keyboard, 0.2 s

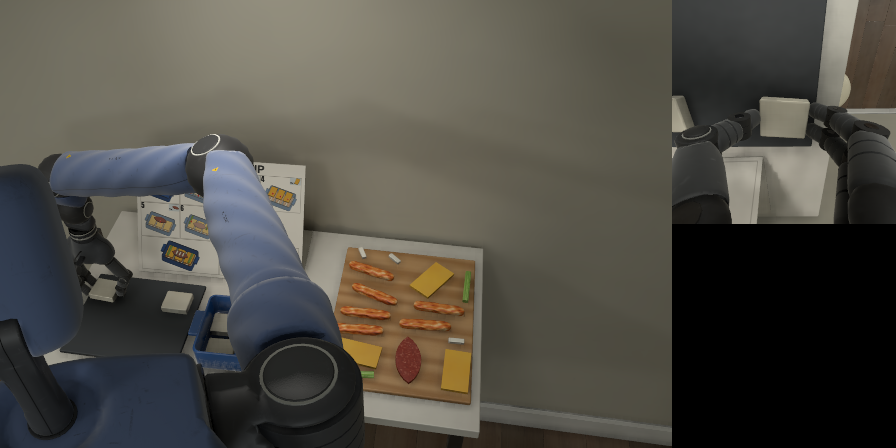R -583 1284 1110, 0 100 0, -97 0 23, 60, tips 0 -42 176, 15 41 178, -15 41 178. Camera 1332, -1 70 72, 100 2 0

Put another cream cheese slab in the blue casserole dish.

> d10 r30 s3 x16 thumb 0 2 0 index 0 -1 0 middle 0 -2 0
